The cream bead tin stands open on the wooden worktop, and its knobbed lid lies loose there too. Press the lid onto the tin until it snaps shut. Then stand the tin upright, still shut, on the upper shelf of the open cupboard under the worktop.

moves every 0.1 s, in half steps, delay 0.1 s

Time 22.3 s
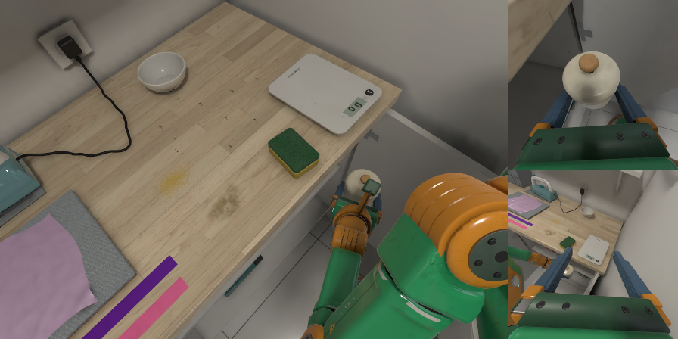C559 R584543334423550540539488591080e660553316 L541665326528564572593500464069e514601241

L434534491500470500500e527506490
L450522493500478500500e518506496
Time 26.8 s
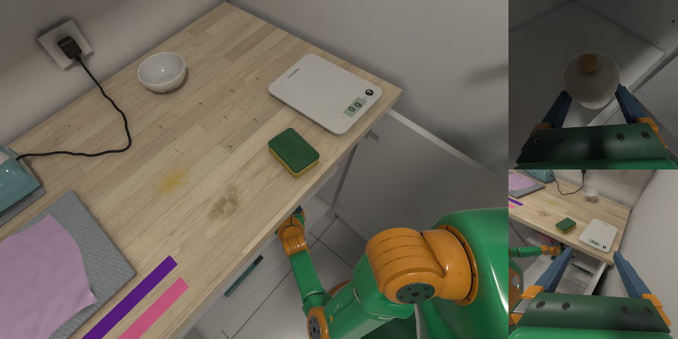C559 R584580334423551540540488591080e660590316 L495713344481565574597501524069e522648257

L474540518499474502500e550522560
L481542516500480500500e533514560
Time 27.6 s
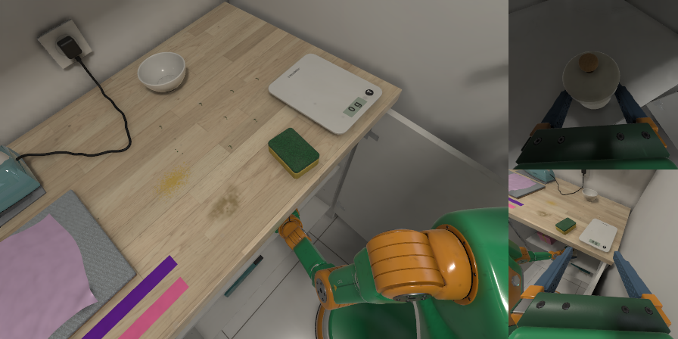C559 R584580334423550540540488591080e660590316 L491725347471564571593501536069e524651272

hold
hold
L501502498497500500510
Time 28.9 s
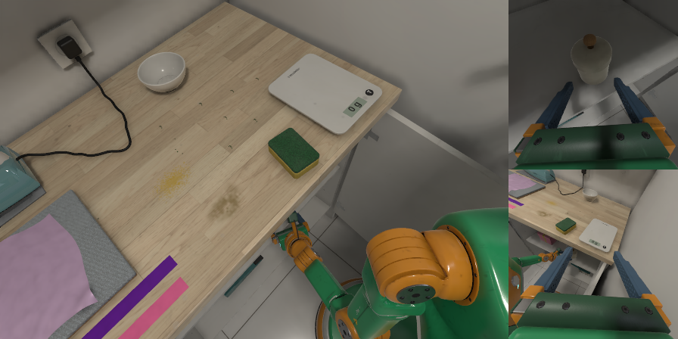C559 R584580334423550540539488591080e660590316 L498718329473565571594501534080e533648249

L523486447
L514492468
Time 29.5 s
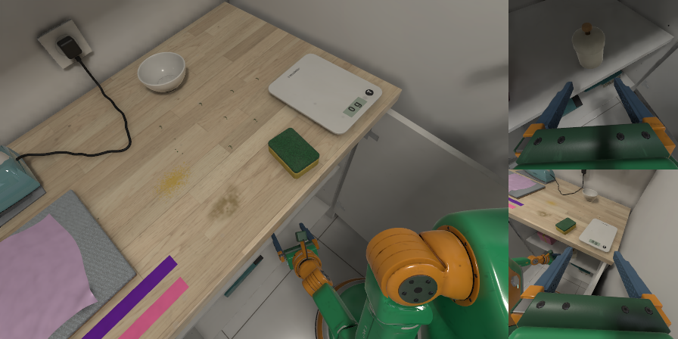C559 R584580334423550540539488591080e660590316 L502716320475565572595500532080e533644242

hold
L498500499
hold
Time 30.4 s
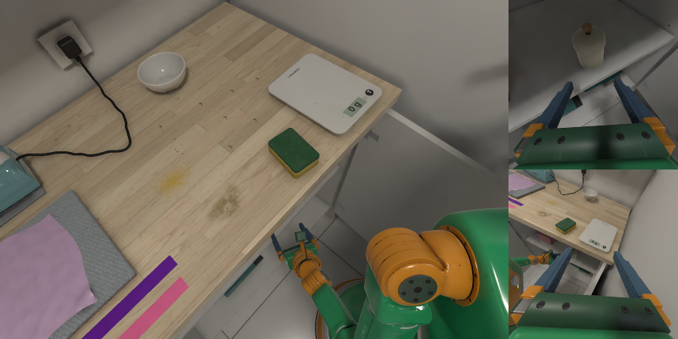C559 R584580334423550540540488591080e660590316 L502716320475565572595500532080e533644242

hold
hold
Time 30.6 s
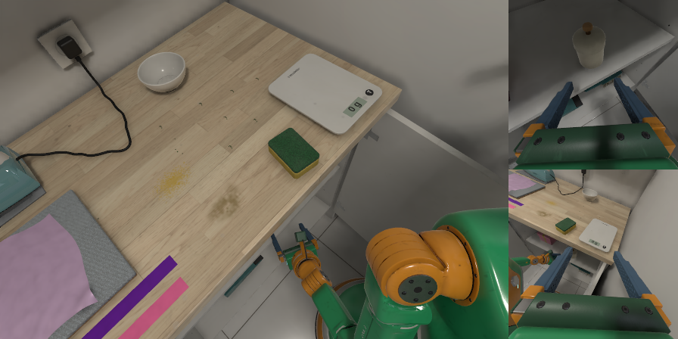C559 R584580334423550540540488591080e660590316 L502716320475565572595500532080e533644242

hold
hold
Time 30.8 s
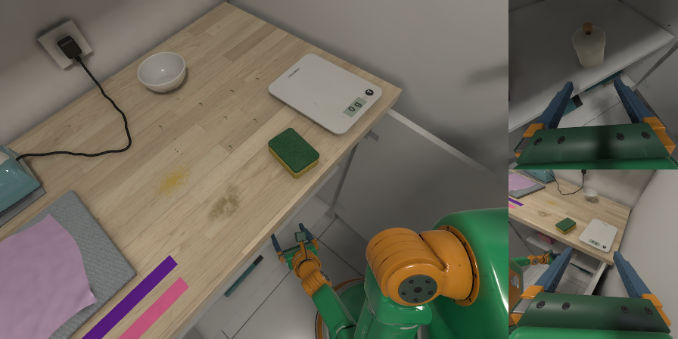C559 R584580334423550540540488591080e660590316 L502716320475565572595500532080e533644242

hold
hold
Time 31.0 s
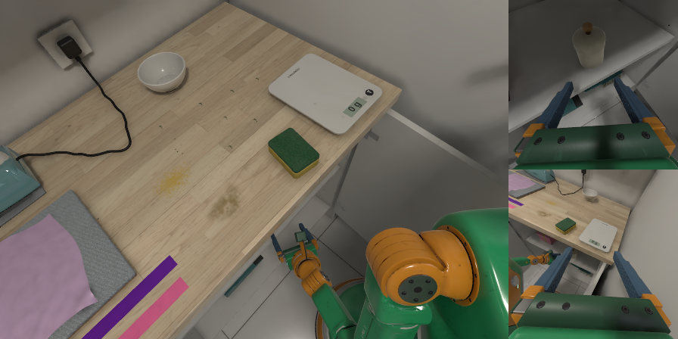C559 R584580334423550540540488591080e660590316 L502716320475565572595500532080e533644242

hold
hold
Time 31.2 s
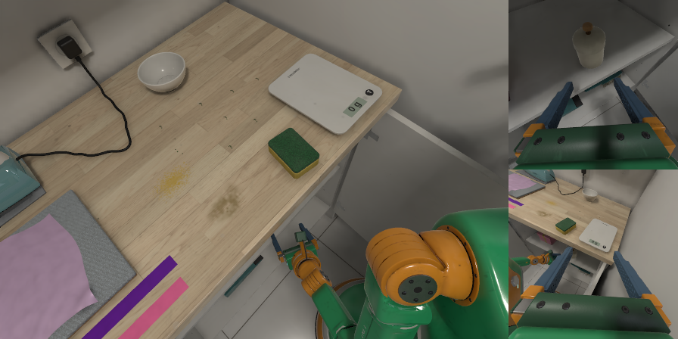C559 R584580334423550540540488591080e660590316 L502716320475565572595500532080e533644242

done
